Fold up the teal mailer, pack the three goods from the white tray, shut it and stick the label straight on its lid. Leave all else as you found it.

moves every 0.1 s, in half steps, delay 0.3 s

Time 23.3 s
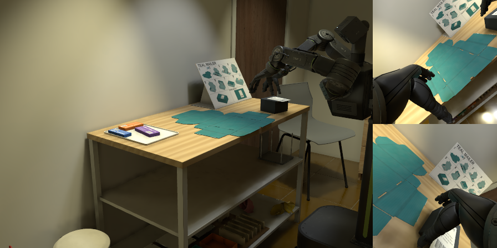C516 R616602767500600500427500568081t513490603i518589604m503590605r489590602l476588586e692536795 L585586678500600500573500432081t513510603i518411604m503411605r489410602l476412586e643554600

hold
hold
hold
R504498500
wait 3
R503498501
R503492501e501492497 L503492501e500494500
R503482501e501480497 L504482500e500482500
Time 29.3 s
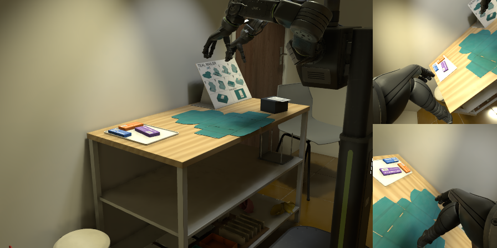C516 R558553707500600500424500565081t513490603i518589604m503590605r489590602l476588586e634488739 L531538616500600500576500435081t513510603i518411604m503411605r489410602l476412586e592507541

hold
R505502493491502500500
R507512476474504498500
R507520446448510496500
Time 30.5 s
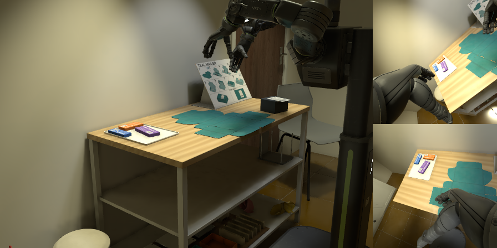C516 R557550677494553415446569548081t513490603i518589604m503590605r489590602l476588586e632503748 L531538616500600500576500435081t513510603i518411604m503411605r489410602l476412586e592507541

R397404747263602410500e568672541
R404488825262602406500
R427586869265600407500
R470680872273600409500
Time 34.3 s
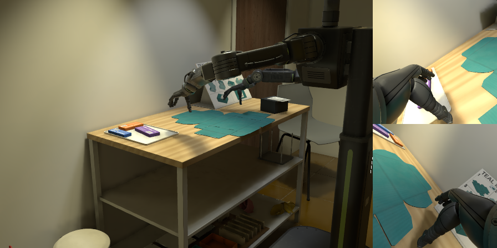C516 R565620788477597508408476530081t513490603i518589604m503590605r489590602l476588586e667577755 L494606688499597524574517435081t513510603i518411604m503410605r489410602l476412586e534545594

L534524554496522514500e501504565
L520512528e501498536
L508504511
hold
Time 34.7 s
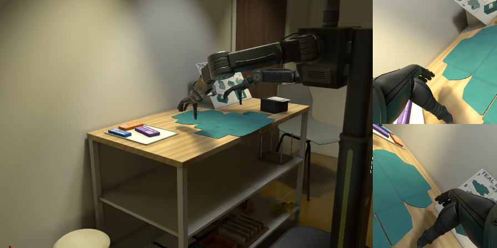C516 R565620788477597508408476530081t513490603i518589604m503590605r489590602l476588586e667577755 L503618709490597521556523420081t513510603i518411604m503410605r489410602l476412586e532547614

hold
hold
hold
hold
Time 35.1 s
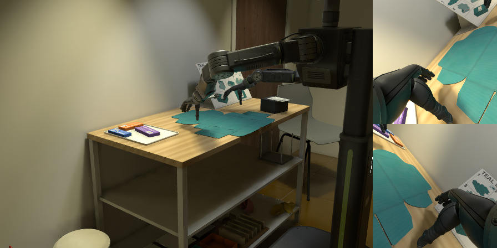C516 R565620788477597508408476530081t513490603i518589604m503590605r489590602l476588586e667578755 L505620713488597520551524418081t513510603i518411604m503410605r489410602l476412586e533547618

L504498498
L504496498
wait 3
R503514496 L505514497
R502530492 L507530496
R504550486 L511550494
R503558485 L512558493
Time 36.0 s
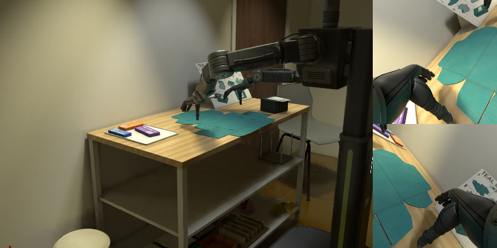C516 R565620788477597507408476530081t513490603i518589604m503590605r489590602l476588586e667578755 L505619713488597520551524418081t513510603i518411604m503410605r489410602l476412586e533547618

R504552482 L516554496501500502500
R503538480 L517540498
R504520482 L518522499
R506508481 L518508499
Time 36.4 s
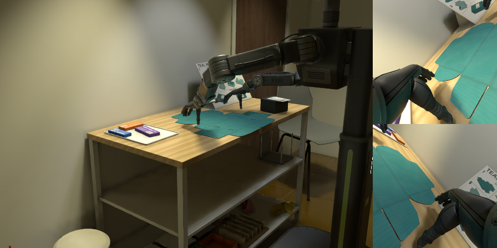C516 R565627787477597507408476530081t513490603i518589604m503590605r489590602l476588586e667580753 L507626712488597520551524417081t513510603i518411604m503410605r489410602l476412586e534553619

R508502482 L516500496
R512500480 L516500487
R520500471500502500500 L519500476500502500500
R529500461t502499500 L524500464
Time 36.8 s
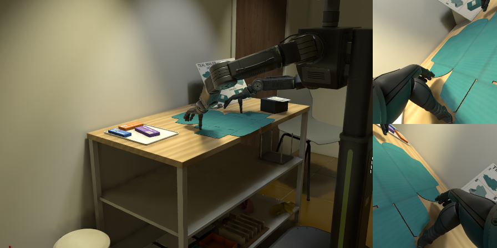C516 R566632784477597508408476530081t512490603i518589604m503590605r489590602l476588586e667583751 L509632712487597521551524418081t512510603i518411604m503410605r489410602l476412586e535558619

R539500449500504500500 L531500456500504500500e499496460
R542500443 L534500450
R545500439 L535500447500504500500t501502499
R545500441500504500500t502499500 L537500446
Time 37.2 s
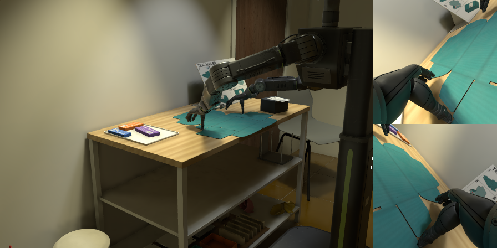C516 R568632780478597508408476531081t511490603i518589604m503590605r489590602l476588586e671585750 L512632709487597521551524417081t512510604i518411604m503410605r489410602l476412586e535558615

R544500442 L534500450500504500500
R539500447t502498500 L532500453
R530500459498502501500 L524500464t500502500
R520500471 L518500474
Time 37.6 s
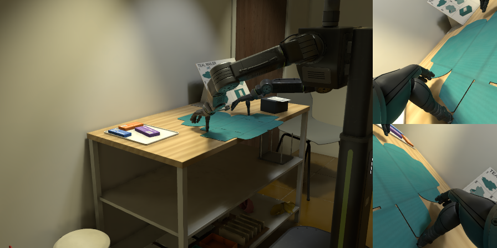C516 R575632770478597508408476532081t512490603i518589604m503590605r489590602l476588586e680588746 L518632700488597521549524416081t513509603i518411604m503410605r489410602l476412586e535557606

R512500484
hold
hold
Rt500499500
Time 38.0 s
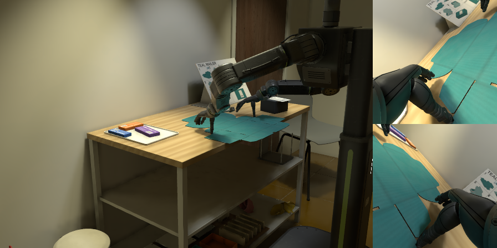C516 R581632763478597508409476534081t514489603i518589604m503590605r489590602l476588586e686590743 L522632694488597521548524416081t513511603i518411604m503410605r489410602l476412586e536558599

hold
hold
R501494502t499500500 L499492498
R504486503 L496484497500502500500t500500499
R510478497501496502500 L490474494502506499500
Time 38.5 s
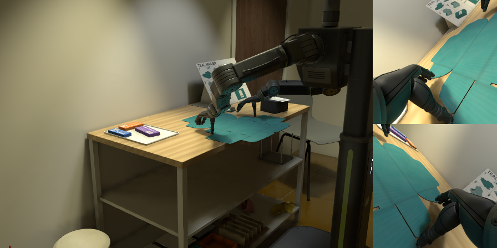C516 R581632762478597508409476534081t513489603i518589604m503590605r489590602l476588586e687590743 L523632693488597521548524416081t513511603i518411604m503410605r489410602l476412586e536558599

R521474484501492502500 L482466487503510501500t500499500
R539478463502484504500 L468468479505520502500
R557486442502478504500 L458474468505530502500t500500501
R573498424500472504500 L449480460508540502500
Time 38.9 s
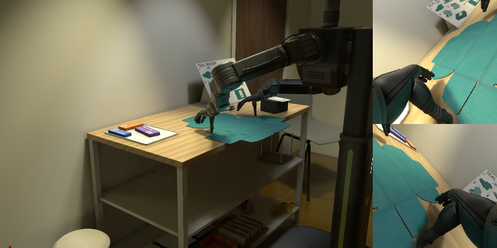C516 R582630762477597508409476533081t513489603i518589604m503590605r489590602l476588586e688589744 L521629693489597521546524415081t513511602i518411604m503410605r489410602l476412586e536556598

R582506412499468503500 L446486454508544502500
R585510406497464504500 L447490456508544502500
R586510403497464504500 L451492460508540502500
R588510402498464505500 L462492468505530502500
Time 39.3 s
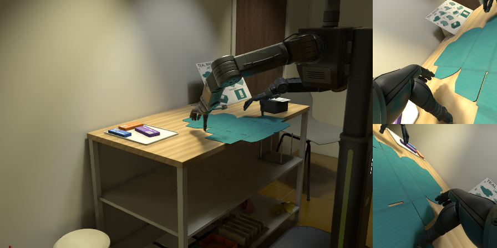C516 R591628752474596506406474521081t513489603i518589604m503590605r489590602l476588586e698585744 L514625688492596527530528409081t513511603i518411604m503410605r489410602l476412586e535550593

R588510402500464504500 L476494477503522501500
R585512401500466504500
R579510398499468503500 L497498495
R564510392499474503500
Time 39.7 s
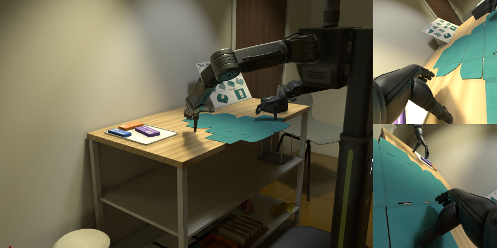C516 R606629736471596500404471501081t513489603i518589604m503590605r489590602l476588586e711578744 L506624682497595532509532406081t513511603i518411604m503410605r489410602l476412586e534544594

R550508386498480501500
R532508387
R520506394
R512504416
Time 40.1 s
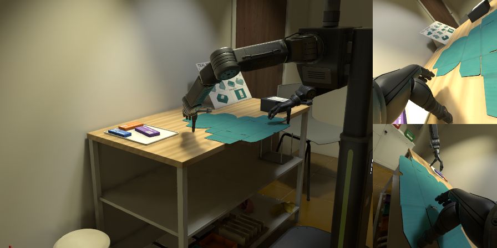C516 R618631718470595496406469484081t512489603i518589604m503590605r489590602l476588586e720571742 L505624681498595532505532405081t513511603i518411604m503410605r489410602l476412586e534543595

R507502442
R505502468
hold
R502500495
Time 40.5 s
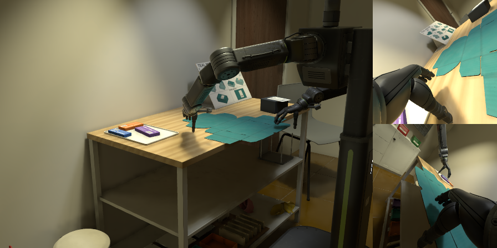C516 R621632701470595494407469482081t512489603i518589604m503590605r489590602l476588586e724578732 L505624681498595532506532405081t513511603i518411604m503410605r489410602l476412586e534543595

hold
hold
hold
hold
Rt505503501i500502499
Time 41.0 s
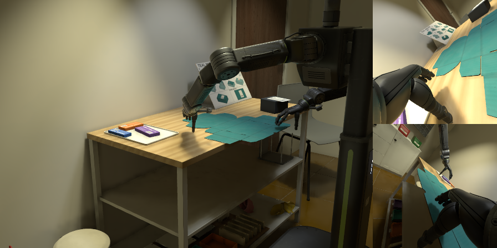C516 R621632698470595494407469481081t512489603i518589604m503590605r489590602l476588586e725580729 L505624681498595532506532405081t513511603i518411604m503410605r489410602l476412586e534543595

Rt528520502i501511495m500507499r500503499
Rt548546491i503519490m500517496r499510496l498503498
Rt545568474i504528480m500532486r497520490l495508494
Rt514575461m500530483r497523486l492514488
Rt489556467i502512489m500516490r497516489l492513487
Rt482531481i501505494m500508493r498510492
